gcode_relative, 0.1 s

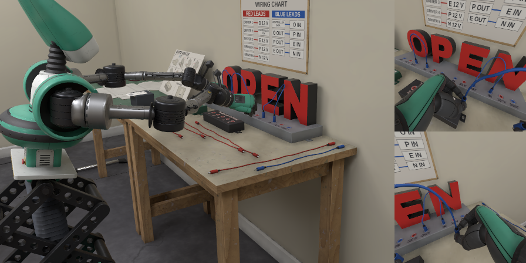R 781 -77 131, 56 48 -68, 75 -64 16, 0, tips 14 36 124, 16 58 126, 7 44 65, -10 43 57, -22 41 52. L 781 69 131, 44 -55 -71, -78 -63 0, 0, tips 14 -36 124, 16 -58 125, 6 -45 63, -10 -42 57, -22 -41 52. Base. Camera -77 -1447 578, 39 87 -31, 90 -43 -6

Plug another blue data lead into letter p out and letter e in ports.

T1 G91 G1 X0.0 Y0.0 Z0.0 A0.0 B0.0 C0.0 S0.0
T2 G91 G1 X0.0 Y0.0 Z0.0 A0.0 B0.0 C0.0 S0.0
M100 (base) 2.4 3.7 0.0
